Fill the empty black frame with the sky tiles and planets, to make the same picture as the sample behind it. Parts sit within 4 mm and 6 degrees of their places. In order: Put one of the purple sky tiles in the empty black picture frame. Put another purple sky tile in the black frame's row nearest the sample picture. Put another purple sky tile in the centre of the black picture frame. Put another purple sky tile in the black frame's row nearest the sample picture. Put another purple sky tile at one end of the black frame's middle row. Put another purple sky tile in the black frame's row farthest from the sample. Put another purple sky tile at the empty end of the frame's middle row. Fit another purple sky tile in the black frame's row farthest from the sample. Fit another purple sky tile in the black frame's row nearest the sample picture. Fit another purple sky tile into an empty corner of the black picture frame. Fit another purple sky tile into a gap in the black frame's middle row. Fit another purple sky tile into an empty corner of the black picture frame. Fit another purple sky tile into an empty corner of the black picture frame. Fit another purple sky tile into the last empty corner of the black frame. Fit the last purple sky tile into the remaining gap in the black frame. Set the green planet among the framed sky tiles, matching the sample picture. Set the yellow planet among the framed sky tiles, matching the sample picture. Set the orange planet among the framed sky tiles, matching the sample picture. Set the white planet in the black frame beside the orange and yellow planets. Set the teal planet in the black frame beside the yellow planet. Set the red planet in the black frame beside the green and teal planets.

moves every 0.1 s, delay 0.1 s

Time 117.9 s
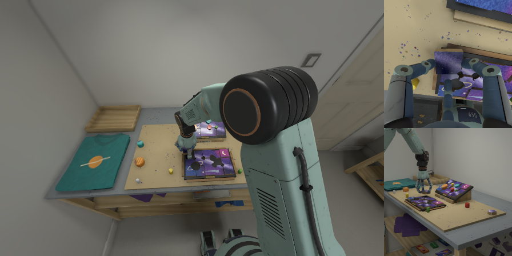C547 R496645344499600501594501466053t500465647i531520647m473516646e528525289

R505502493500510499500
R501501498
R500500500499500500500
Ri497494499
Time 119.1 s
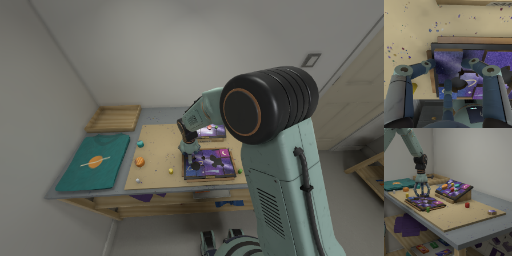C547 R498650341501600501589500455053t500464647i532519647m473516646e528525289

R502502498
R501503499
R499503500
hold
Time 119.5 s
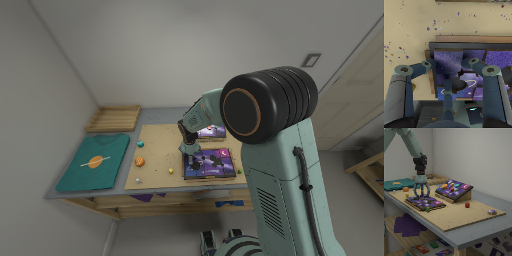C547 R498652341501600502589500455053t500464647i532519647m473516646e528525289

R499500501
hold
hold
R500500500t500503499i498496499
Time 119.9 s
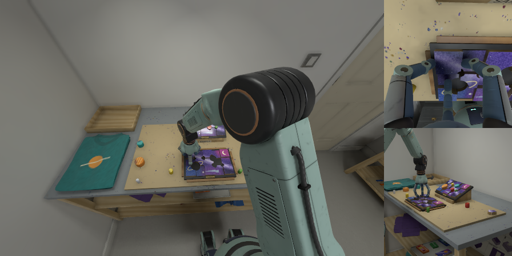C547 R498652341501600502589500455053t500464647i532519647m473516646e528526290

Rt500501500i499499500
Rt500499500i501501500m499501500
Rt500497500i503502500m497502500
Rt500495500i505502500m495503500
Rt500495500i505502500m493504501
Rt500497500i502500500
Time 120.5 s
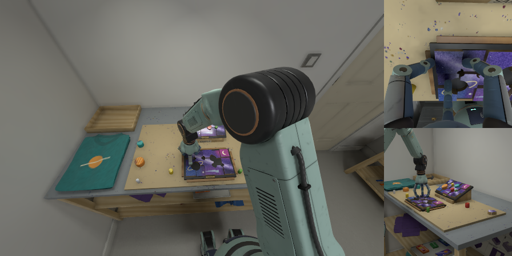C547 R498652341501600502589500455059t500461647i534521647m470517646e528526289

Rm496502501
R500499500m498501500
R500494500
R501489500t500501500i499499500m501499500
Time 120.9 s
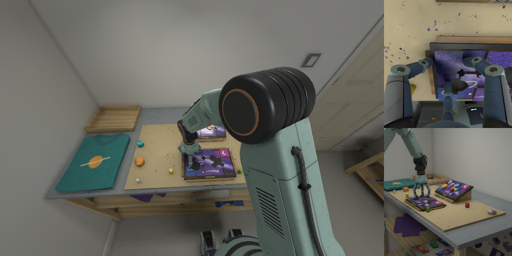C547 R498652341501600502589500455067t500458647i536522647m465520647e528525289

R509486502m501500500
R520486505
R537490510500501500500t500504499i495497499m505498499
R551497514500502500500t500501500i499499500m500499500
